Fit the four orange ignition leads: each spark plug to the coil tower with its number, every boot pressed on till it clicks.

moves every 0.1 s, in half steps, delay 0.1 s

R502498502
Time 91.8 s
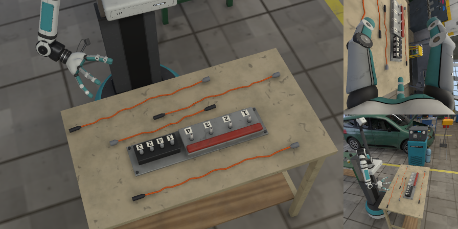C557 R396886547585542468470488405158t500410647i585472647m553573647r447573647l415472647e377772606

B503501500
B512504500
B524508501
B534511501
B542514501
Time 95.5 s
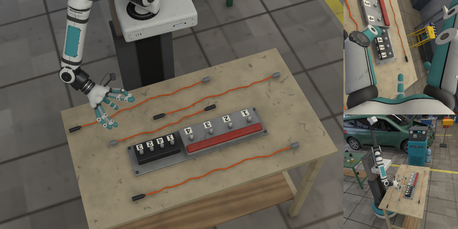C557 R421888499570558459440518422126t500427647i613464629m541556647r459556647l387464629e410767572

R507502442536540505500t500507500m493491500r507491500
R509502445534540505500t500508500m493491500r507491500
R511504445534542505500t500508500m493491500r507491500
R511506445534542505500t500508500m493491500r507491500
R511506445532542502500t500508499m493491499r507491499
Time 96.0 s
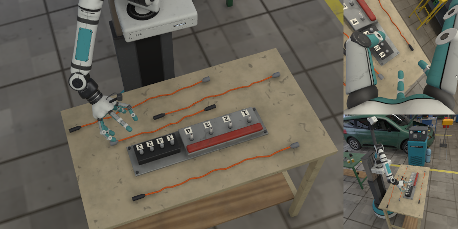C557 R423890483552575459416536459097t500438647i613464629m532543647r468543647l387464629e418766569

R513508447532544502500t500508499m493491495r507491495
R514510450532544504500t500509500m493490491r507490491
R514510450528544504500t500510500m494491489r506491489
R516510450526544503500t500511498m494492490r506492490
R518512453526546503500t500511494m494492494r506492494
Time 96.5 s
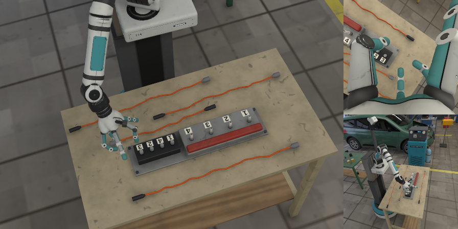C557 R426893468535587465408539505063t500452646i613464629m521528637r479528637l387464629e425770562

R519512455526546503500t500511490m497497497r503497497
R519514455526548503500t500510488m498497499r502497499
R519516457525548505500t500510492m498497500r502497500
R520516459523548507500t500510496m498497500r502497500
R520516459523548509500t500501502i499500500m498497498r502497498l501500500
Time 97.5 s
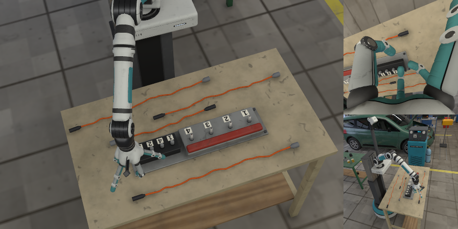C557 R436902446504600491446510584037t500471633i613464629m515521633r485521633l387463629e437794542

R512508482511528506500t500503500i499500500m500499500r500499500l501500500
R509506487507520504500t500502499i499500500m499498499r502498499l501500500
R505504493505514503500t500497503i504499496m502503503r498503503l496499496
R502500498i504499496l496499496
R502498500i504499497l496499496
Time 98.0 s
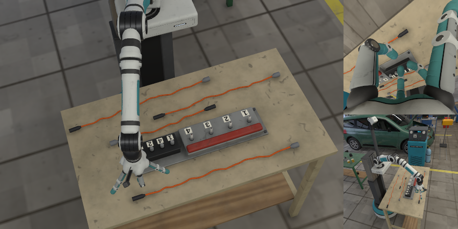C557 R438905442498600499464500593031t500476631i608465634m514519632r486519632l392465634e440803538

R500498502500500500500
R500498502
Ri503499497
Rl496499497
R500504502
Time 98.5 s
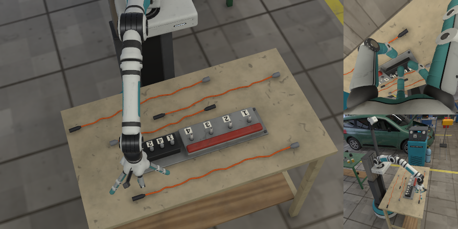C557 R438904442498600500464500593034t500475633i612464630m515520633r485520633l392465634e440803538

R500516502e500520498
R499528504l497499497e500534500
R499540504e500546500
R500548502e500552498
R500550502e499552496
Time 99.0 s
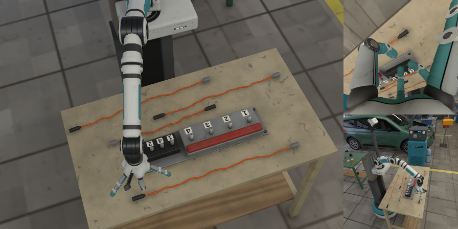C557 R438912442498600500464500593035t500475633i613464629m515520633r485520633l388464630e440812537

R500542502e500546498
R500536502e500544498
R500538502e500544498
R500538502e500544498
R500538502e500544498
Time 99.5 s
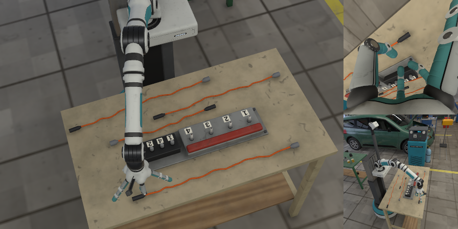C557 R438924442498600500464500593035t500475633i613464629m515520633r485520633l387464629e440823537

R500538502e500544500
R500536502e500544500
R500538502e500544500
R500538502e500544500
R500538502e500544498
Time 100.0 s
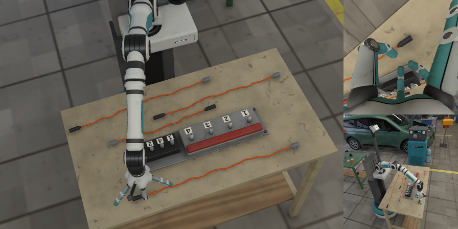C557 R438935442498600499464500593035t500475633i613464629m515520633r485520633l387464629e440834537

R500534502e500542500
R500528502e500540500
R500518502e500530502
R500506502
hold
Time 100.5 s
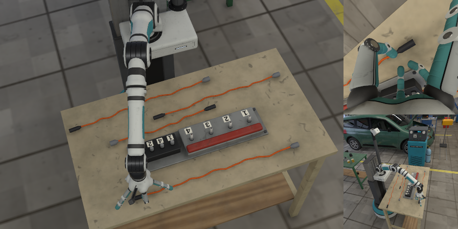C557 R438942442498600499464500593035t500475633i613464629m515520633r485520633l387464629e440841538

hold
hold
hold
R498508502500502500500
R496516499498504500500
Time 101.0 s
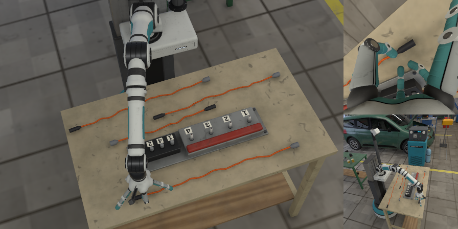C557 R438943442498600500464500593035t500475633i613464629m515520633r485520633l387464629e440842537

R495528497498506502500
R497534495499506504500
R498536500
R498528500
R498522502498500500500
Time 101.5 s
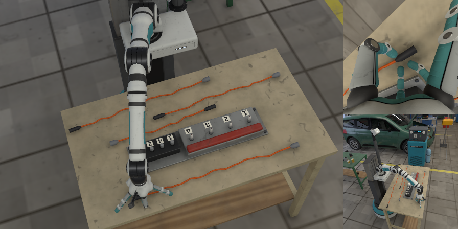C557 R437952441496600499468499595035t500475633i613464629m515520633r485520633l387464629e440847535

R500514502
R500506502
hold
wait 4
R499498504
hold
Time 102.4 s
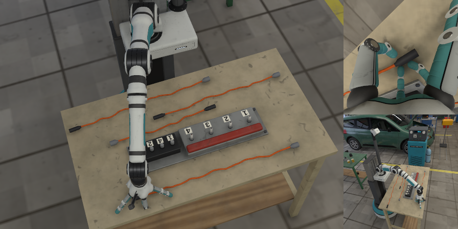C557 R437954441497600498468500595035t500475633i613464629m515520633r485520633l387464629e440848535

hold
hold
Rt500504500m498497500r502497500
Rt500505500m497496500r503496500
Rt500505500m497496500r503495500
Rt500504500m497495500r503495500
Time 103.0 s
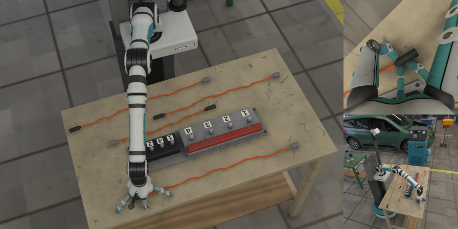C557 R437954441497600498468500595026t500479633i613464629m512517633r488517633l387464629e440848535

Rt500504500m497495500r503495500
Rt500504500m497495500r503496500
Rt500505500m496495499r504495499
Rt500499500m500500499r504495499
Rt500501499m499498498r501499499
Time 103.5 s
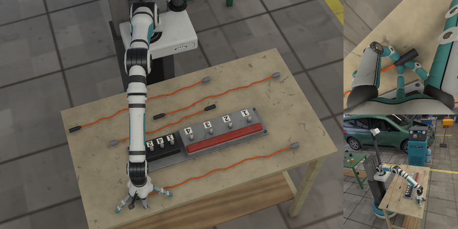C557 R437954441497600498468500595016t500483634i613464629m509513634r492511633l387464629e440848535

R500498502t500505496i498500502m497496496r502498497l502500502
Rt500510493i494502505m495493495r503496495l506502505
Rt500511492m495492494r504493494
Rt500510493i494502505l506502505
Ri494502505l506502505
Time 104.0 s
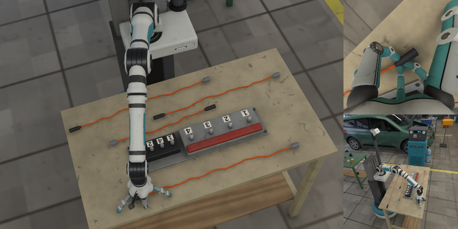C557 R437953441497600498468500595013t500484632i607465634m508512632r493511632l391465632e440848535

Ri494502505m496493495l506502505
Ri494502504l506502505
R497496504i494502504l506502505
R497490504i494502504l506502505
R500478502i493502504m497492495l506502505
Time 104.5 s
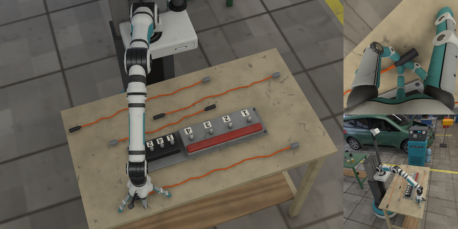C557 R437953442497600499468501595013t500484632i598468641m508512632r493511632l394466636e440847535

R500464500r503493495l506502505
R500450502
R500444502i496501502
R500454502
R500478502
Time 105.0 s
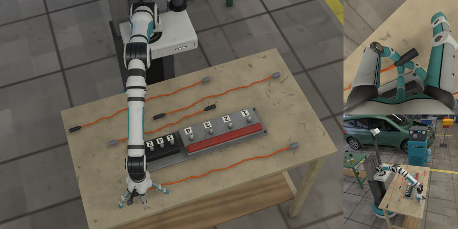C557 R437941441497600498468501595013t500484632i592470644m508512632r493511632l400468640e440841538

R500494502
hold
hold
Ri500500499m497492496r502493495
Ri491503504
Rl508503505
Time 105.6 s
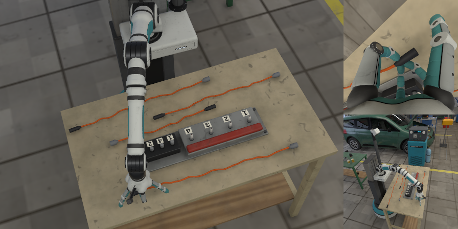C557 R437941441497600498468500595013t500484632i589471645m508512632r492511632l400468640e440841538

Ri491503504
Ri491503503l509503505
Ri491503503l509503505
Ri491503503l509503504
Ri491503502l509503504
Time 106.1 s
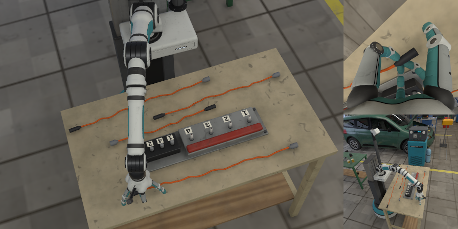C557 R437941441497600498468500595013t500484632i575476651m508512633r492511632l413472647e440841538

Ri491503502m497492495l509503504
Ri491503502l509503503
Ri491503501l509503503
Ri491503501l509503503
Ri504499498l497499498
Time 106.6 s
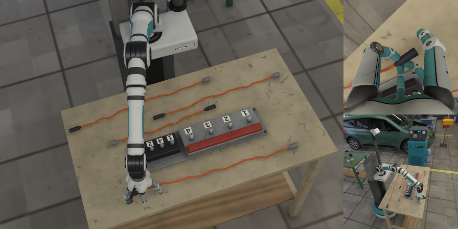C557 R437941441497600498468500595013t500484632i561480653m508512633r492511632l426476652e440841538

Ri495502500l499499499
Ri494502500l507502502
Rm498493496l509503502
Ri494502500l509503502
Ri496501500l506502501
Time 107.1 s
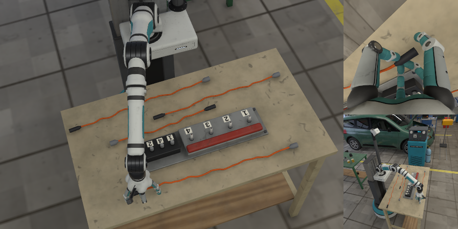C557 R437941441497600498468500595013t500484633i555482653m508512633r492511632l433478654e440841538

Ri497501499l506502501
Ri497501499m497493496
hold
hold
R500476502494498499500
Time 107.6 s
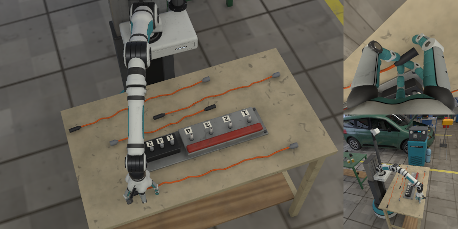C557 R437941441497600498468500595013t500484633i551483652m508512633r492511632l438480654e440841538

R500450502486496499500
R498418502476494497500
R497402504472492498500
R498392502470490498500
R498394502468488498500
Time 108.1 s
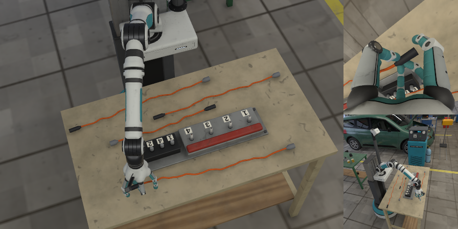C557 R437921441499597478462520590013t500484633i551483652m508512633r492511632l439480654e439820549

R495394503468488498500
R495392503469488500500
R495392503469488500500
R493394503467486502500
R491394502467484504500
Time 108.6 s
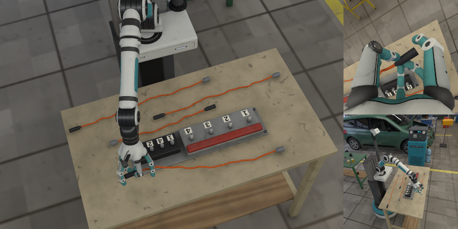C557 R436892440503587450452545575013t500484633i551483652m508512633r492511632l439480654e438802567

R489394502468484506500
R489396502470484508500
R489396502469484510500
R490396500469484512500
R488394500471486514500
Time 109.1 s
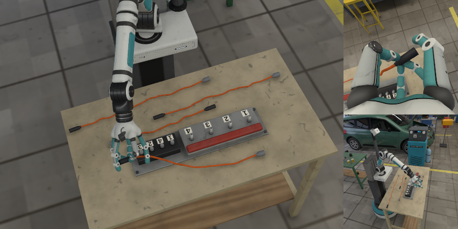C557 R434864439506569428438559552013t500484633i551483652m508512633r492511632l439480654e437793583

R488396500471486514500
R488394498470486516500
R488396498472486519500
R488396498473486521500
R487396495475488524500
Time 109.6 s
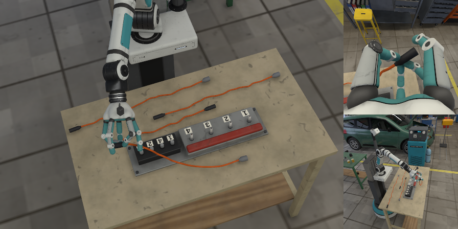C557 R431836438506549413423558527013t500484633i551483652m508512633r492511632l439480654e437789593

R487394495475490524500
R487396495474490525500
R487394495476492528500
R487398493478492528500
R487400493480492529500
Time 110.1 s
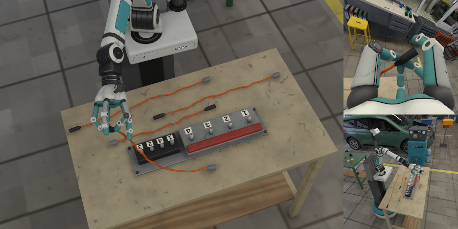C557 R427808436505531405409541509013t500484633i551483652m508512633r492511632l439480654e437788596

R485408493482494529500
R487414493484496527500
R489424494485498524500
R489432494487498522500
R491442496490498520500
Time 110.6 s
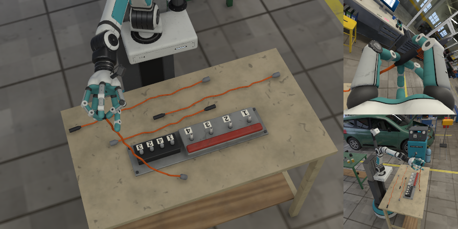C557 R424787433502519402402518501013t500484633i551483652m508512633r492511632l439480654e437788595

R492448498491500516500
R492456498493500515500
R494464499493500513500
R494474499494500509500
R496480499497500505500
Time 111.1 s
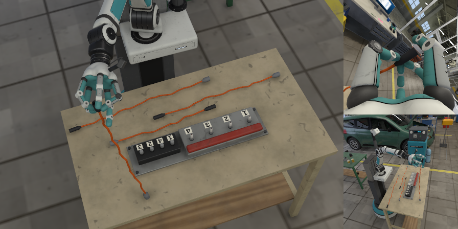C557 R423776432501513401400505500013t500484633i551483652m508512633r492511632l439480654e436789593

R498488502
hold
hold
hold
hold
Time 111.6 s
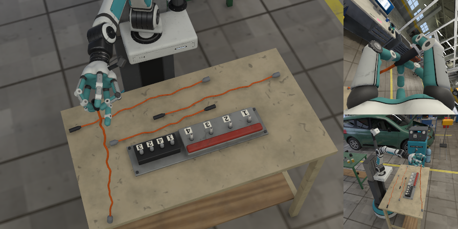C557 R423775432501512401400504500013t500484633i551483652m508512633r492511632l439480654e436789592

hold
hold
hold
hold
hold
